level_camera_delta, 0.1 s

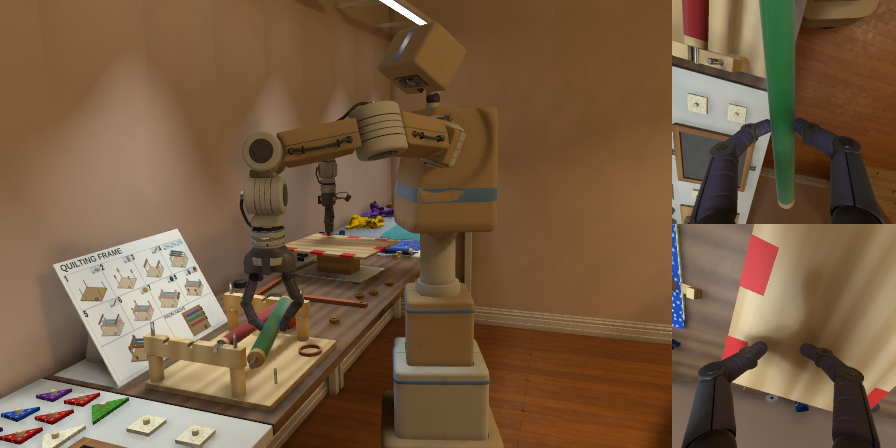R -37 403 2069, 0 100 0, -18 0 -98, 38, tips 0 -28 146, 0 27 146. L -125 355 946, 0 100 1, 100 0 -7, 21, tips 0 18 145, 0 -20 145. Base. Camera 548, -1 18 98, 100 3 0

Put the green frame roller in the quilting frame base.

R500500500500500500501t500500500i500500500 L500500500500500500485t500464479i500552457 B496460438
